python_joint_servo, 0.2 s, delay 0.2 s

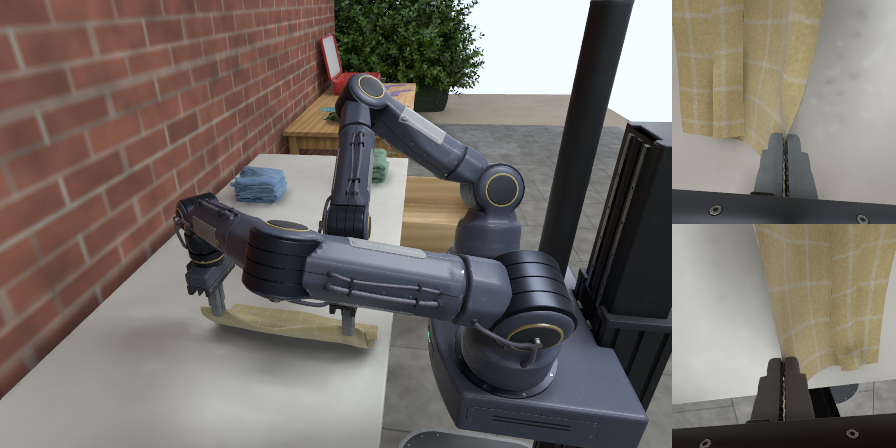R joints -13 60 42 107 -62 60 95, 334 76 887, 0 0 -100, -3 -100 0, 2. L joints 6 74 50 57 -68 82 -140, 614 61 886, -1 0 -100, 4 100 0, 2. Torso joints 530. Base. Camera 214 729 1457, 19 -87 -46, -98 -19 -3
right.servo_j([-0.233, 1.041, 0.734, 1.866, -1.075, 1.055, 1.652])
right.gripper.move(0.002)
left.servo_j([0.110, 1.288, 0.877, 1.002, -1.192, 1.423, -2.451])
left.gripper.move(0.002)
torso.move(0.530)
base.move(0.000, 0.000, 0.000)

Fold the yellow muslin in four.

right.servo_j([-0.154, 0.911, 0.811, 1.925, -0.990, 1.112, 1.584])
right.gripper.move(0.003)
left.servo_j([0.026, 1.263, 0.898, 0.939, -1.162, 1.501, -2.435])
left.gripper.move(0.003)
